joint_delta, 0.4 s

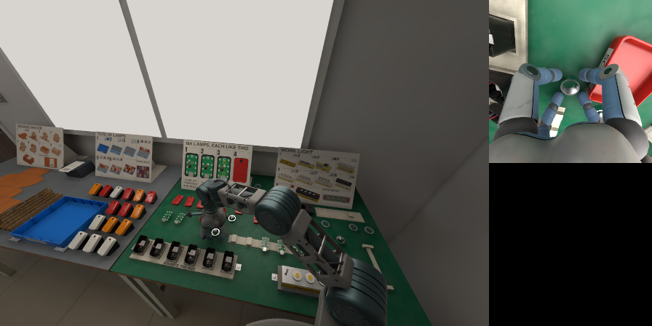R joints 24 -86 51 64 0 65 94, 443 377 18, 0 0 -100, 85 -53 0, 48, tips 0 -34 157, 33 0 158, 0 33 157, -33 0 157. Torso joints 521. Base. Camera 27 177 711, 81 13 -57, 15 -99 0

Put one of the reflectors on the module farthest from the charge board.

R500500500500500500500486t500507500i491500500m500492500r509500500 B500500500
